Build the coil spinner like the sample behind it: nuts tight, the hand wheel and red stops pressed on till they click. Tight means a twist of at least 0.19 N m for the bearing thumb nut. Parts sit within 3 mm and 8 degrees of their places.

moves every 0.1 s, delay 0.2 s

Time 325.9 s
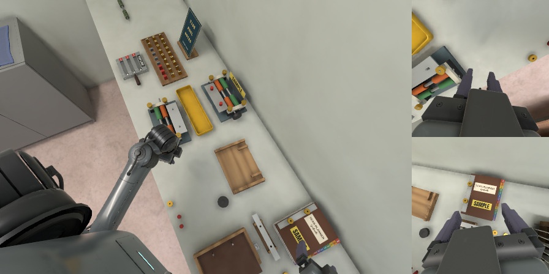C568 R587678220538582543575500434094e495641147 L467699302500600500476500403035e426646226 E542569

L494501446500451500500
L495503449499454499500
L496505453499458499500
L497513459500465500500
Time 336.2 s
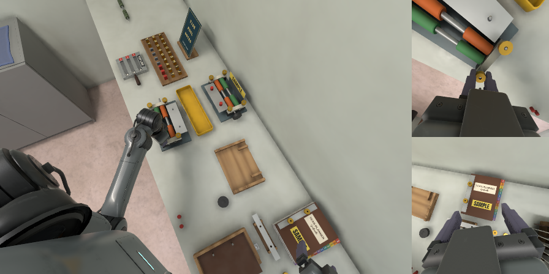C568 R587678220538582543575500434094e495641147 L452709325500600500567500426022e433650237 E542569

L502501501500555500500
L502501501500555500500
L502501501500554499500
L502501500500554500500
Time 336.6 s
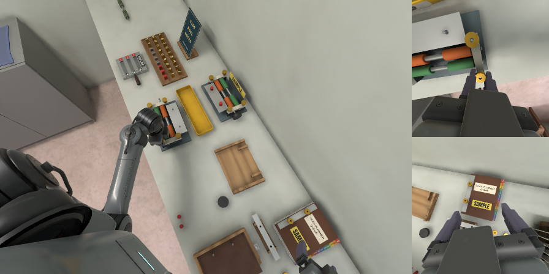C568 R586678220538582543575500434094e495641147 L452709325499600500491500400022e436650239 E542569

L502501500500554500500
L501501500500554500500
L501501500500554500500
L501501500500554500500
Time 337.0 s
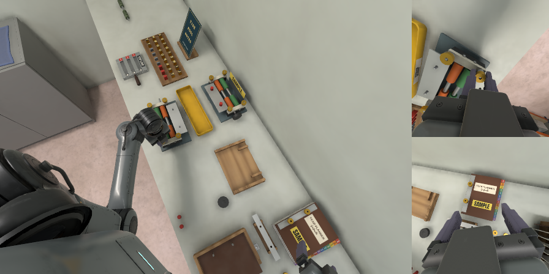C568 R586678220538582543575500434094e495641147 L452709326500600500422500438022e440651242 E542569

L501501500500554500500e505500505
L501501500500550500500e500500500
L501501500500532500500
hold
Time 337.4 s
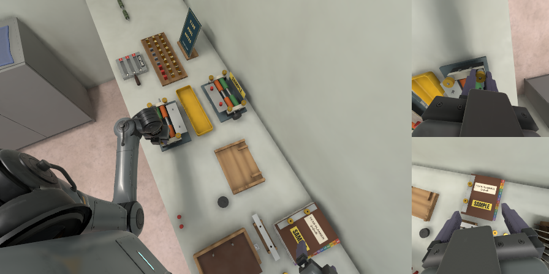C568 R587678220538582543575500434094e495641147 L452709326500600500401500514022e444651246 E542569

hold
hold
L500501500500499500510
L500501500500497500500
L500501500500493500500
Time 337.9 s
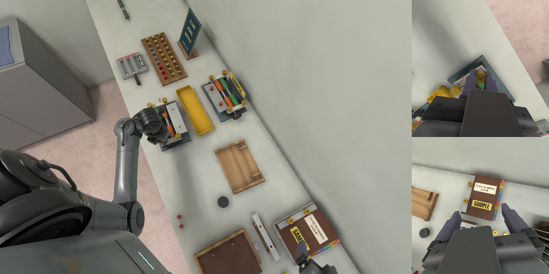C568 R587678220538582543575500434094e495641147 L452709326500600500409500541022e444651246 E542569

L500501500500486500500
L501501500500469500500
L501501500500454500500
L501501500500447500500
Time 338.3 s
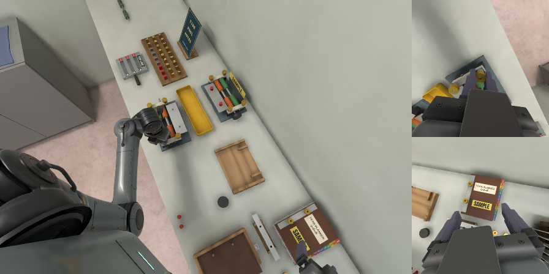C568 R587678220538582543575500434094e495641147 L452709326500600500405500530022e443651245 E542569

L501501500500445500500
L499500500500445500500
L499500500500446500500
L500500500500446500500
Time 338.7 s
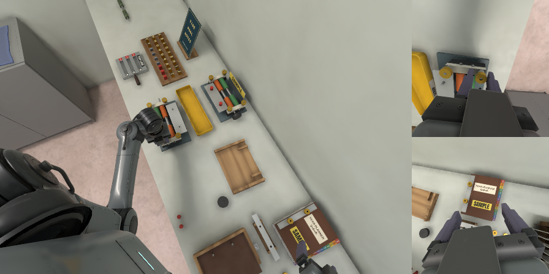C568 R587678220538582543575500434094e495641147 L453709326500600500410500456032e439651241 E542569

L500500500500446500500
L500500500500447500500
L500500500500447500500
L500500500500446500500
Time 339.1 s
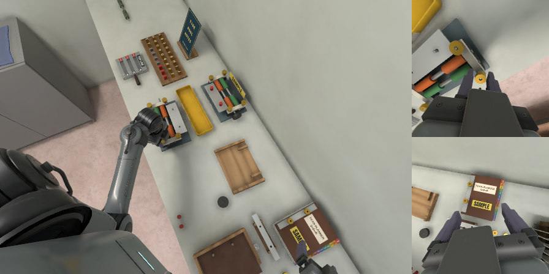C568 R587678220538582543575500434094e495641147 L452709326500600500472500404032e436650239 E542569

L500500500500446500500
L500500500500446500500
L500500500500446501500
L500500500500446500500
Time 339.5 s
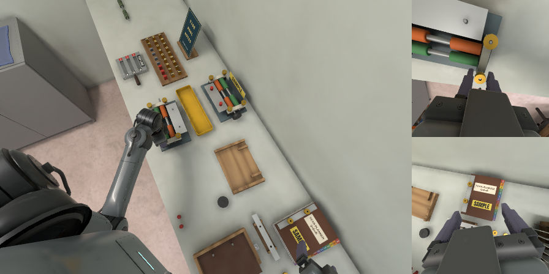C568 R587678220538582543575500434094e495641147 L452709326500600500552500414032e433650237 E542569

L499500500500447500500
L500500499500447500500
L500500500500446500500
L500500500500446500500
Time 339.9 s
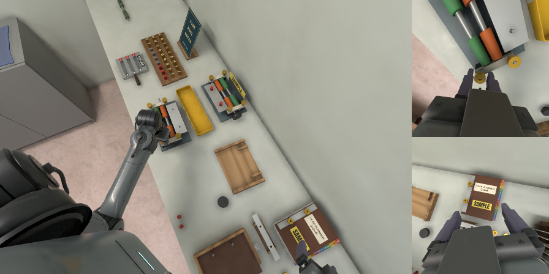C568 R587678220538582543575500434094e495641147 L452709326500600500598500480032e430650238 E542569

L500500500500447500500
L500500500500446500500
L500500500499446500500e494501515
L500500500499446500500
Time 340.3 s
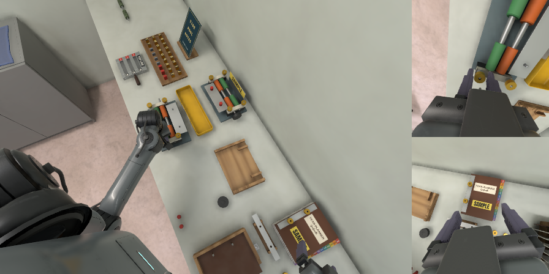C568 R587678220538582543575500434094e495641147 L452709325500600500581500558032e427650241 E542569

L500500501500446500500
L500500500500446500500
L500500500500451500500
L500500501500470500500
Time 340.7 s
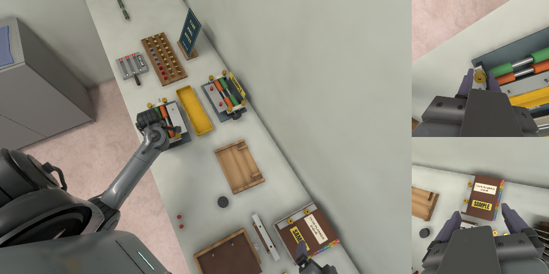C568 R587678220538582543575500434094e495641147 L452709326500600500512500599032e425651247 E542569

L500500500500489500500
hold
hold
L500500500500502500468
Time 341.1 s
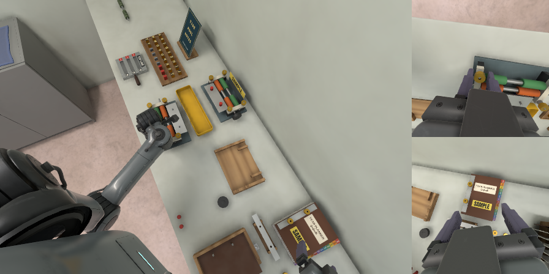C568 R587678220538582543575500434094e495641147 L452709326501600500464500593032e424651250 E542569

L500500500500503500500
L500500500500507500500
L500500500500515500500
L500500500500531500500
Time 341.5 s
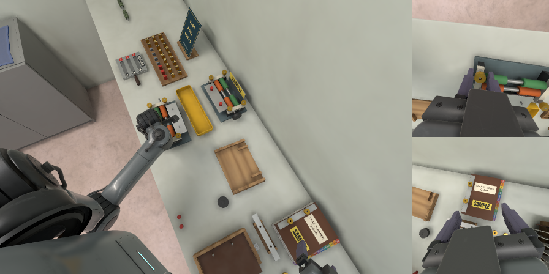C568 R587678220538582543575500434094e495641147 L452709326500600500466500594032e424651250 E542569

L500500500500546500500
L500500500500553500500
L500500500500554500500
L500500501500554500500
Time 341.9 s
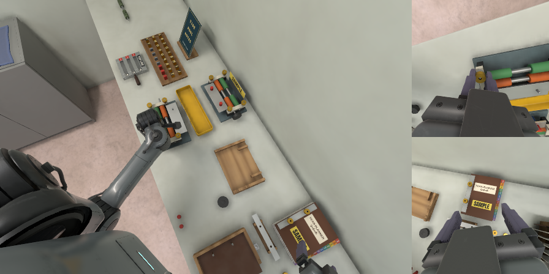C568 R587678220538582543575500434094e495641147 L452709325500600500510500599023e425651247 E542569

L500500501500553500500
L500500501501554500500
L500500501501554500500
L500500501500554500500
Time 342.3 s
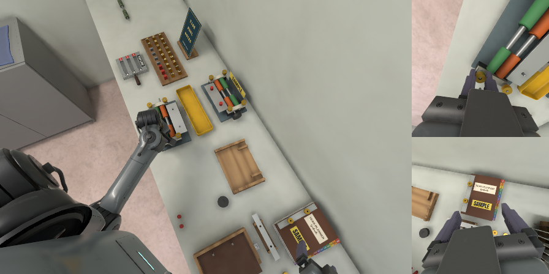C568 R587678220538582543575500434094e495641147 L452709325500600500580500560023e427650242 E542569

L501500501500554500500
L501500501501554500500
L501500501500554500500
L501500501500553500500
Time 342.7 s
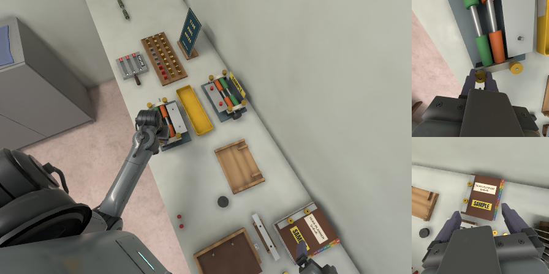C568 R587678220538582543575500434094e495641147 L452709325500600500598500481023e429650239 E542569

L501500501500553499500
L501500501500554499500
L501500501500554500500
L502500501500554500500
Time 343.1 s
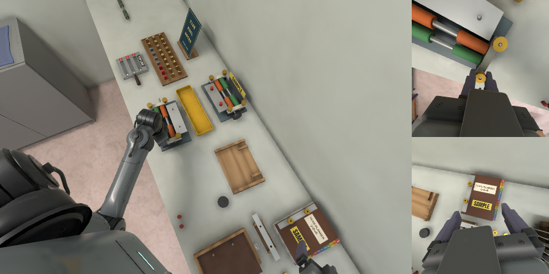C568 R587678220538582543575500434094e495641147 L452709325500600500553500415023e432650238 E542569

L502500501500554499500
L502500501500554499500
L502500500500554500500
L501499500500554500500
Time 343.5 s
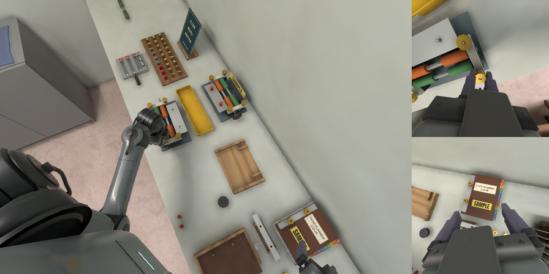C568 R586678220538582543575500434094e495641147 L452710325500600500473500404023e435650238 E542569

L501499500500554499500
L501499500500554500500
L501499500500553500500
L501499500500553500500
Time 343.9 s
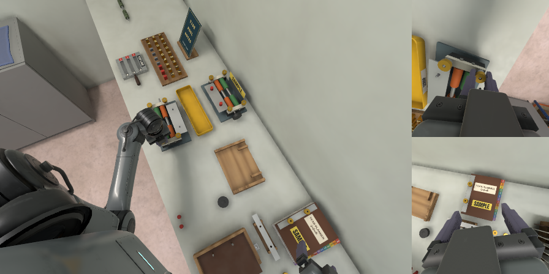C568 R587678220538582543575500434094e495641147 L452710326500600500411500455023e439651241 E542569

L501499500500550500500
L501499500500531500500
L501499500500511500500
hold
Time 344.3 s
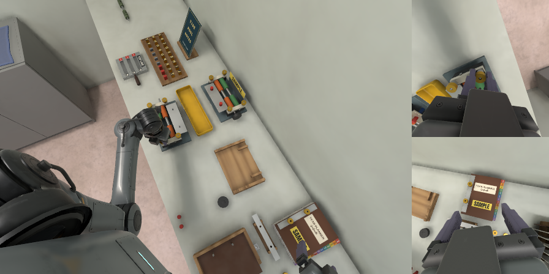C568 R587678220538582543575500434094e495641147 L452710326500600501405500532023e442651245 E542569

hold
L500499500500498500510
L500499500500496500508
L500499500500492500500
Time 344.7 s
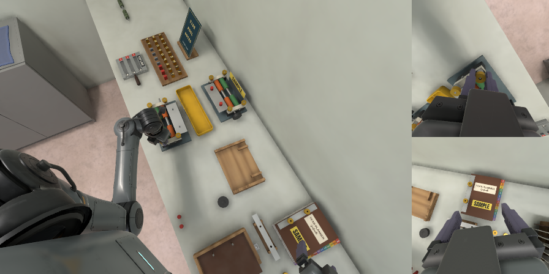C568 R587678220538582543575500434094e495641147 L452710326500600500409500542023e443651246 E542569

L501499500500486500500
L500500499499470500500
L500501499499454500500
L500500500500447500500
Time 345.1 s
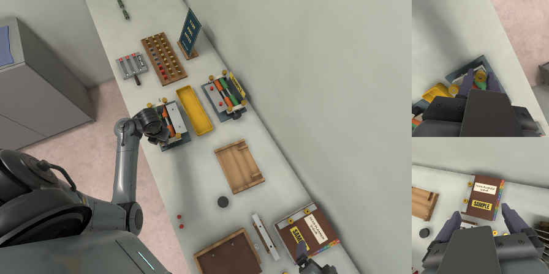C568 R587678220538582543575500434094e495641147 L452709326500600501405500530031e443651245 E542569

L499500500501446500500
L499500500500446500500
L500500500500446500500
L501500501500446500500
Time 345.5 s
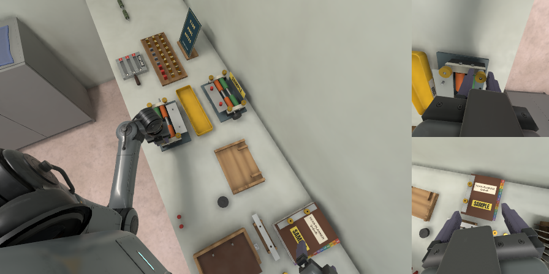C568 R587678220538582543575500434094e495641147 L452709326500600500410500456031e439651241 E542569

L500500500500447500500
L500500500500447500500
L500500499500446500500
L500500500500446501500
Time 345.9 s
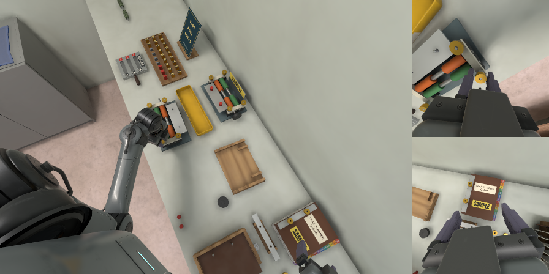C568 R587678220538582543575500434094e495641147 L452709326500600500472500404031e436650239 E542569

L500500500500446501500
L499500500500446500500
L500500500500447500500
L500500500500447500500
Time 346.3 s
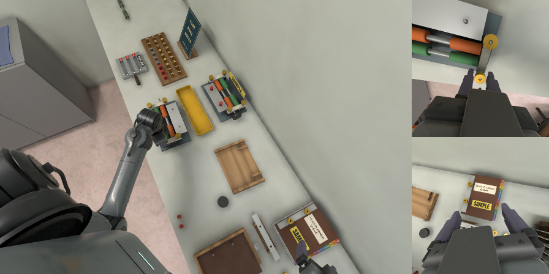C568 R587678220538582543575500434094e495641147 L452709326499600500552500414031e432650238 E542569

L500500500500446500500
L500500500500446500500
L500500500500446500500
L500500500500446500500
